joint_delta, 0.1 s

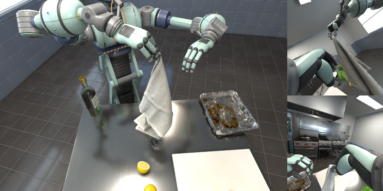R joints -47 145 69 81 111 -39 43, 661 -83 518, 21 52 -83, 93 16 34, 0, tips 16 39 125, 22 50 126, 6 48 126, -12 47 122. L joints 87 36 -60 77 115 -52 -33, 660 72 395, 22 -53 -82, -33 75 -57, 46, tips 15 -16 124, 21 -78 126, 4 -77 126, -12 -77 122. Torso joints 479. Camera 1081 -341 842, -62 30 -72, 48 87 -5

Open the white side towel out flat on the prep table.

R503500499503498500504501t503535481i497479489m499489493 L510545515550507483531501t500501500i500500500m500499500r500500500
